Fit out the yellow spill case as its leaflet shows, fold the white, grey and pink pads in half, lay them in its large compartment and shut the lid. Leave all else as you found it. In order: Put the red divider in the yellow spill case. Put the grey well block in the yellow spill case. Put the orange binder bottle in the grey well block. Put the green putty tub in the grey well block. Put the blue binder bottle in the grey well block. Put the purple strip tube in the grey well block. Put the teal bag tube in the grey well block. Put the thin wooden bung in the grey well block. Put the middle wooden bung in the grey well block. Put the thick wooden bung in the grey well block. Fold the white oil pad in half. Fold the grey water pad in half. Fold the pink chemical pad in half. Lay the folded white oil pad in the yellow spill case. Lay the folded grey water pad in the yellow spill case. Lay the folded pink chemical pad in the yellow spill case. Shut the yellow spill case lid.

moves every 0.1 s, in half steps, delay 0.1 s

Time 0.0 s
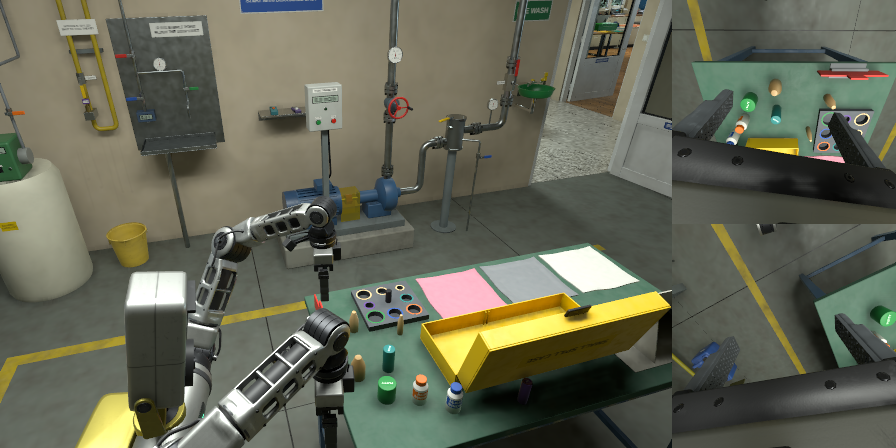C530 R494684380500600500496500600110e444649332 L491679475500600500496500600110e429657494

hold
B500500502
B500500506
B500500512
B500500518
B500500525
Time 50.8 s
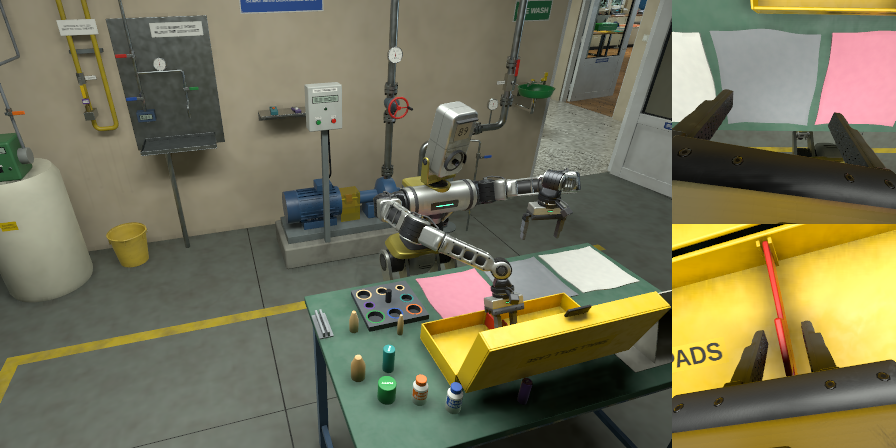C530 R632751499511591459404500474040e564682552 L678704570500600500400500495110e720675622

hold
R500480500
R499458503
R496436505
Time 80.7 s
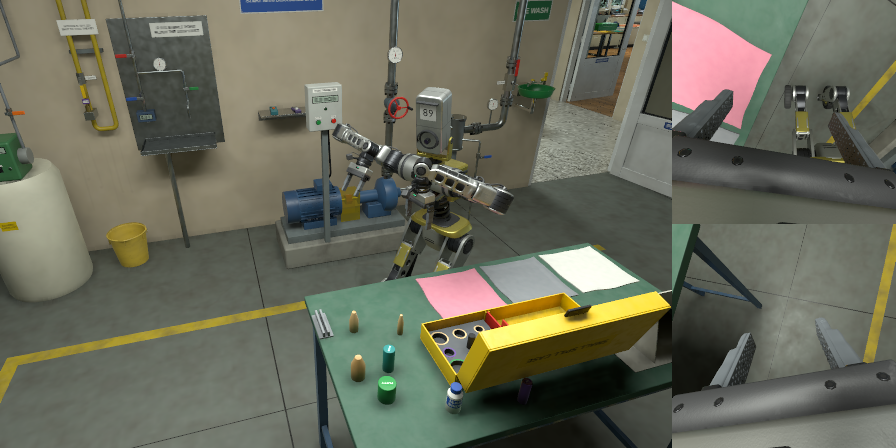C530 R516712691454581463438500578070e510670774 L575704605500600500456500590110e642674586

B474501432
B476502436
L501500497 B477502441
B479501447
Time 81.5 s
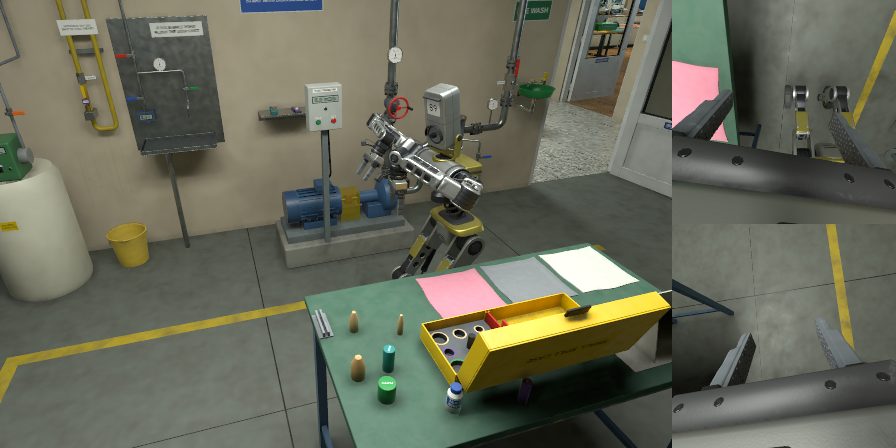C530 R532712735445581480467500594070e556670816 L559703634500600500488500599110e615674594

R499502498 L501500497 B491500478
B494500485
L502500499 B497500492
R499500498 B501500498
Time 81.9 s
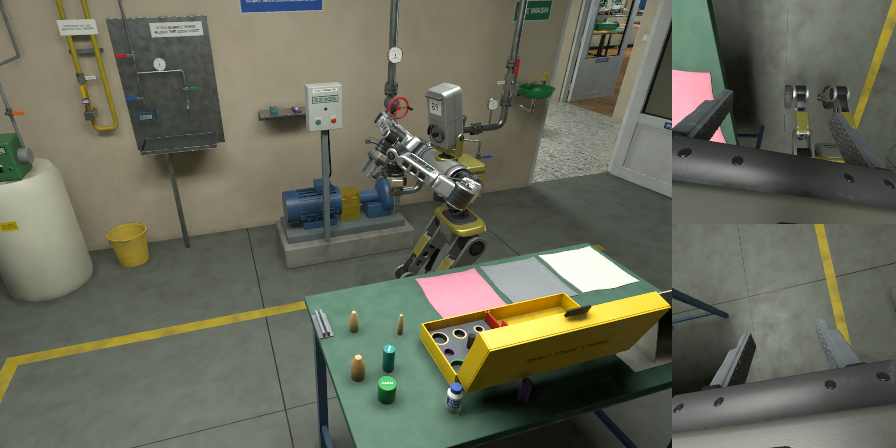C530 R537712742444581484473500596070e567670822 L558703639500600500494500600110e610674597

B505500500
B510500501
B515500500
B520500500
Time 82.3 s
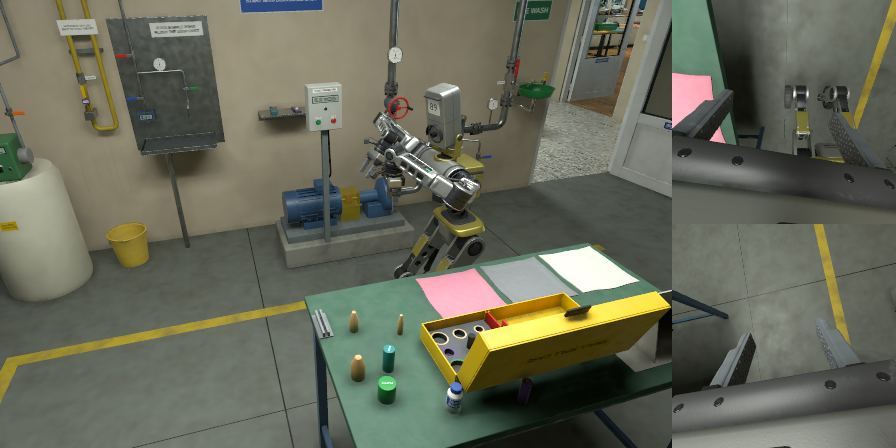C530 R534712741444581484473500596070e565670822 L556703638500600500494500600110e609674596

B525500500
B531500500
B536500500
B540500500
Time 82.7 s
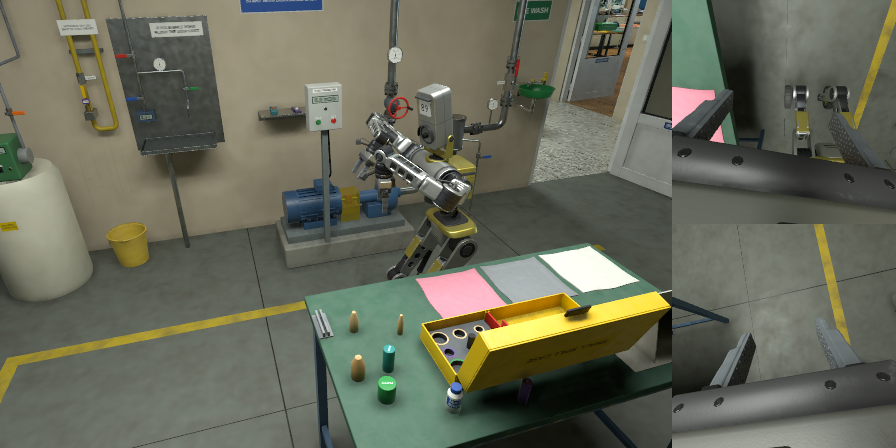C530 R523712738444581484473500596070e555670819 L544703635500600500494500600110e599674593

B544500500
B548500499
B553500499
B556500500
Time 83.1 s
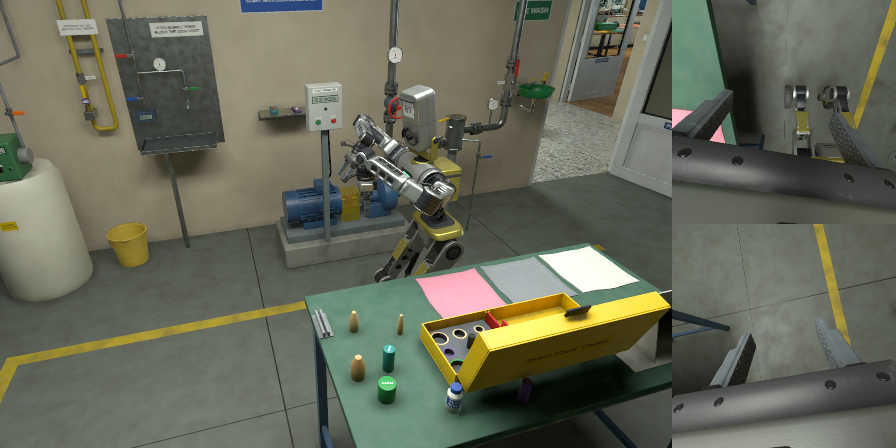C530 R504712733444581484473500596070e537670814 L526703630500600500495500600110e580674589

B560500500
B563500500
B566500500
B568500500
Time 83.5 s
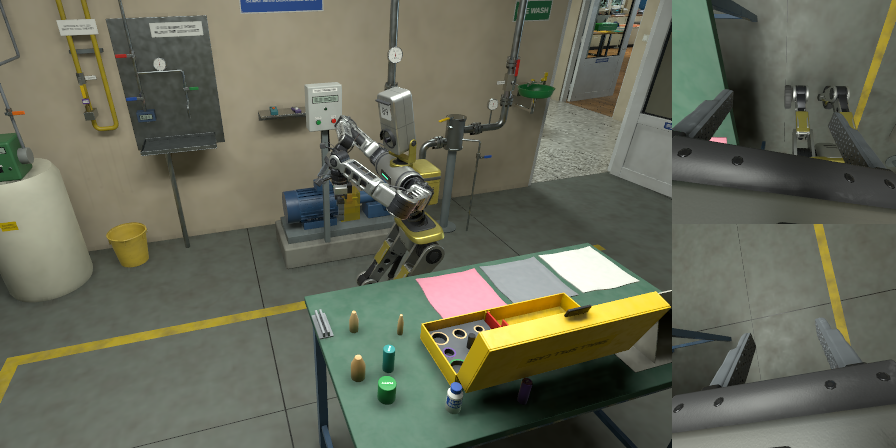C530 R479712726444581484473500596070e513670808 L500703623500600500495500600110e556674582

B570500500
B572500500
B574500500
B575500500
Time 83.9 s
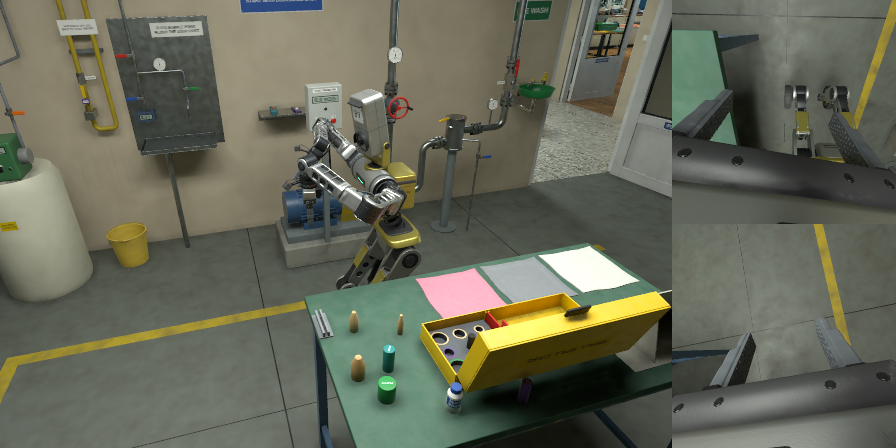C530 R450712718444581484473500596070e484670800 L471703615500600500495500600110e527674574

B575500499
B576500499
B576500500
B576500500
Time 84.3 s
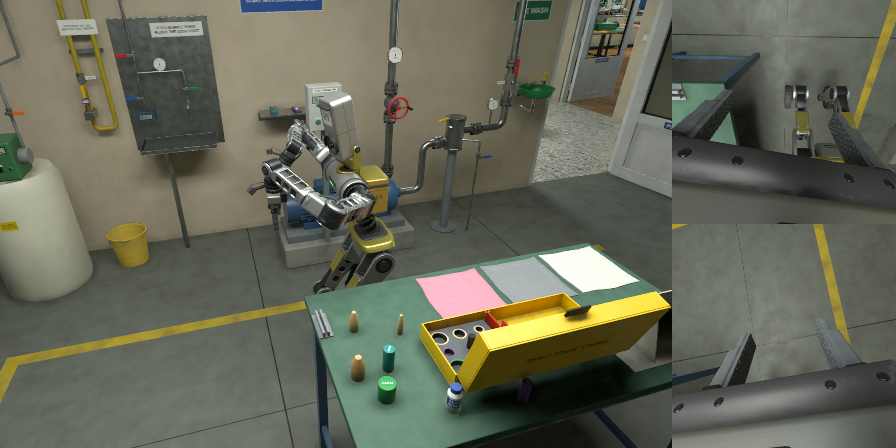C530 R418712709444581484473500596070e453670791 L440703607500600500495500600110e496674565

B575500500
B573500500
B572500500
B570500500
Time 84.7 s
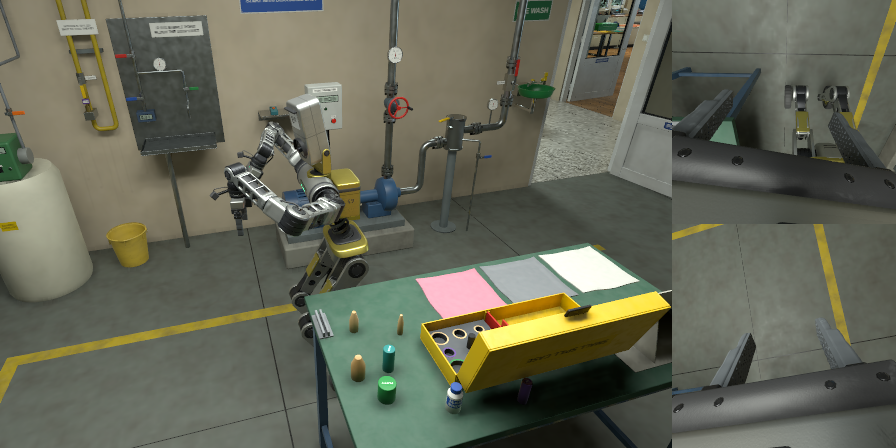C530 R387712701444581484473500596070e422670783 L409704598500600500495500600110e465674557

B568500500
B566500500
B563500500
B560500500
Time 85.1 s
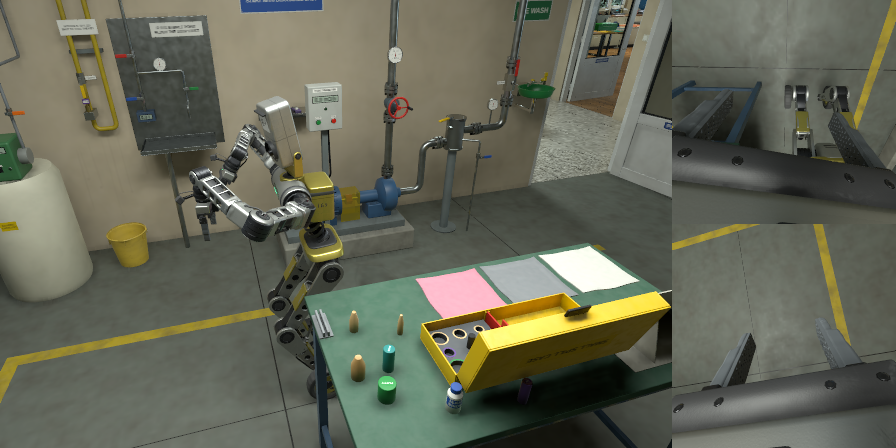C530 R359712693444581484473500596070e394670775 L381703591500600500495500600110e436674549

B556500499
B553500499
B549500500
L500500500 B544500500
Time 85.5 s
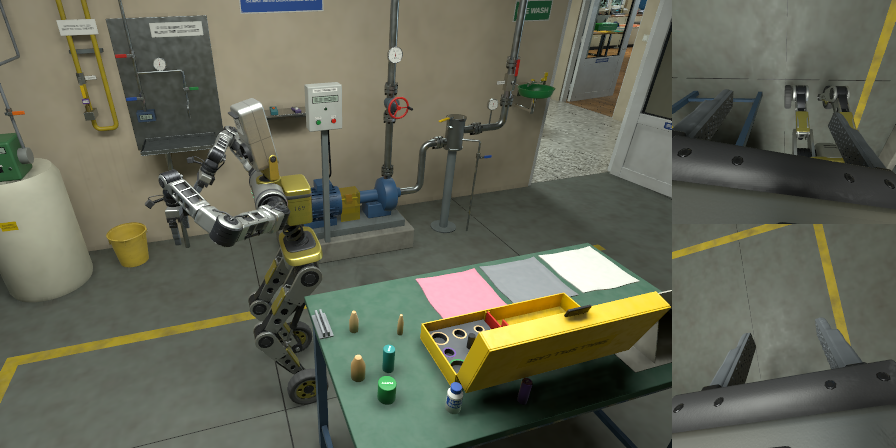C530 R337712687444581484473500596070e370670769 L358704585500600500495500600110e412674543

B540500500
B535500500
B531500500
B526500500
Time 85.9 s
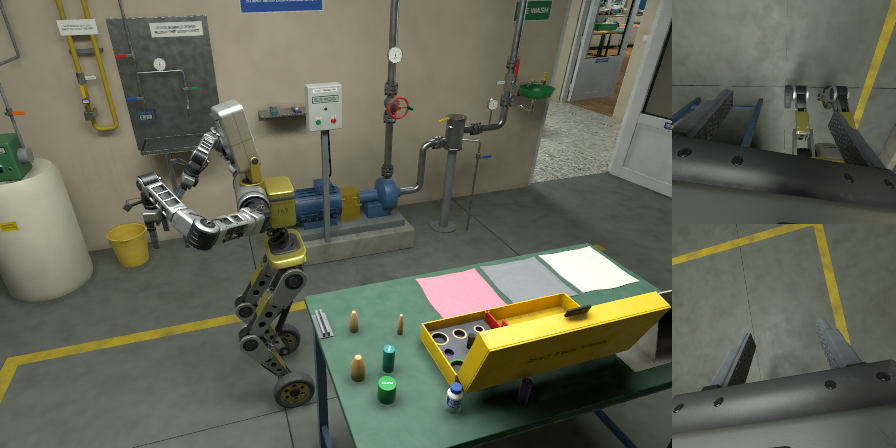C530 R320713683444581484473500596070e353670764 L342704580500600500495500600110e395674538

B521500500
B515500500
B510500500
hold
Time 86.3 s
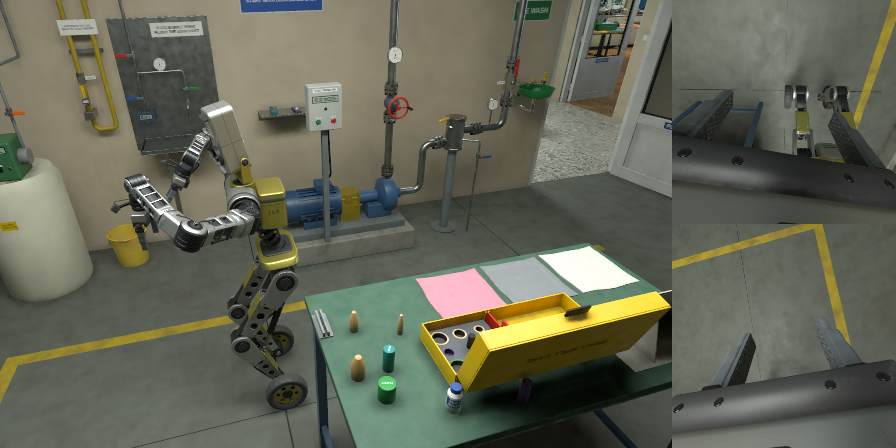C530 R313713681444581484473500596070e344670762 L334704578500600500495500600110e386674536

B503500502
B505500507
B509500514
B514500521
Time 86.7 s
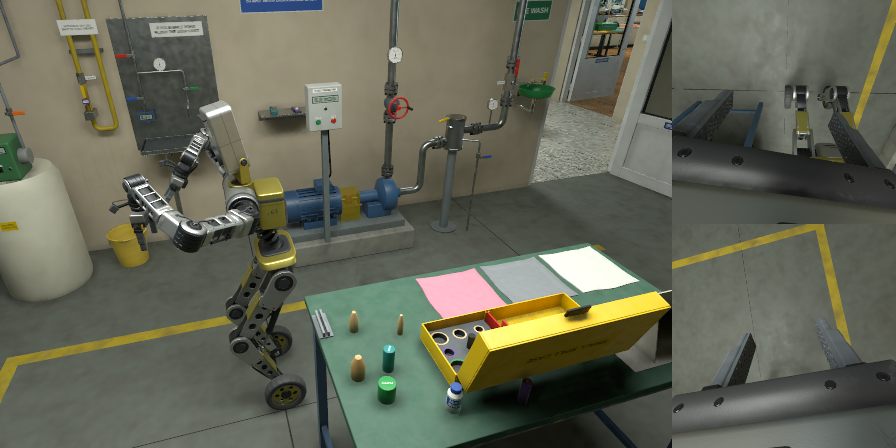C530 R311712679444581483472500596070e341670761 L333703577500600500494500600110e386674535

R499500498 B519500528
B523500535
L499502498 B526501541
R499500498 B530502546
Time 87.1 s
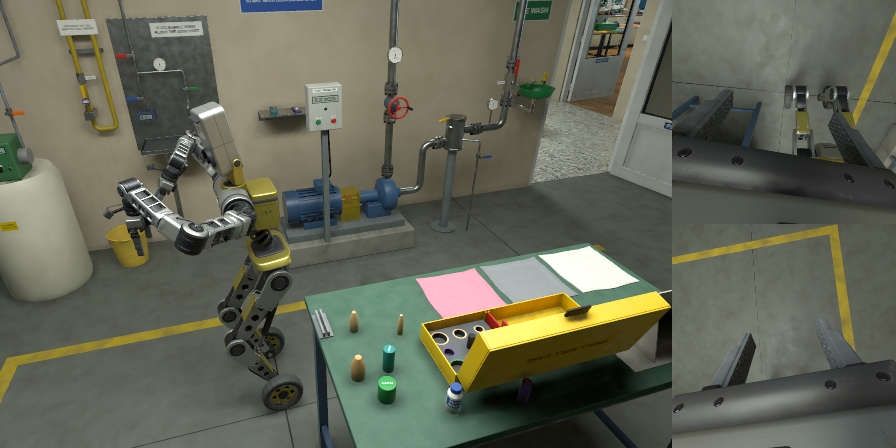C530 R301712667445581478463500593070e326669752 L333704567500600500485500599110e388674531

L502500499 B534502552
B538502557
B541502562
B544502567
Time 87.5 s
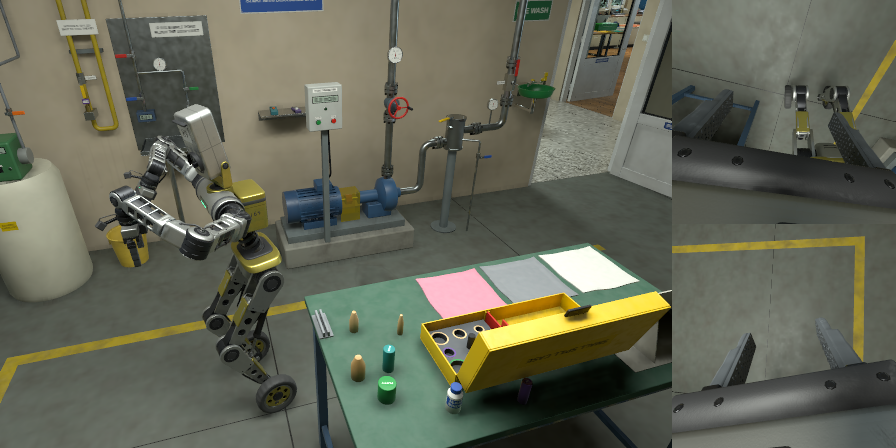C530 R287712644450581470449500586070e299669733 L334703551500600500469500595110e394674524

L501500497 B546503572
B548504575
R501500497 B550504578
B552504580
